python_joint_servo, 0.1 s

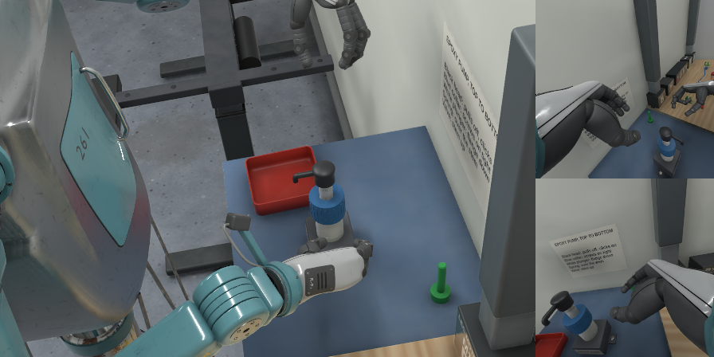R joints -9 16 -10 124 31 -50 50, 408 -108 172, 22 79 -57, 97 -26 0, 20, tips 15 22 125, 16 71 125, 6 44 74. L joints 40 36 -26 118 67 -76 29, 438 105 321, -10 -47 -88, -87 47 -15, 42, tips 15 -19 124, 21 -75 125, 4 -76 125. Torso joints 525. Camera 337 -719 955, -1 70 -72, 98 -12 -13
right.servo_j([-0.153, 0.287, -0.172, 2.171, 0.547, -0.869, 0.875])
right.gripper.move(0.020)
right.move_thumb(0.015, 0.022, 0.125)
right.move_index(0.016, 0.071, 0.125)
right.move_middle(0.006, 0.044, 0.074)
left.servo_j([0.697, 0.636, -0.454, 2.057, 1.175, -1.326, 0.501])
left.gripper.move(0.042)
left.move_thumb(0.015, -0.019, 0.124)
left.move_index(0.021, -0.075, 0.125)
left.move_middle(0.004, -0.076, 0.125)
torso.move(0.525)

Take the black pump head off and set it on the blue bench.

right.servo_j([-0.152, 0.288, -0.171, 2.172, 0.549, -0.871, 0.876])
right.move_thumb(0.015, 0.021, 0.124)
right.move_index(0.015, 0.071, 0.125)
right.move_middle(0.006, 0.044, 0.075)
left.servo_j([0.758, 0.577, -0.576, 2.061, 1.099, -1.364, 0.440])
left.move_thumb(0.015, -0.018, 0.124)
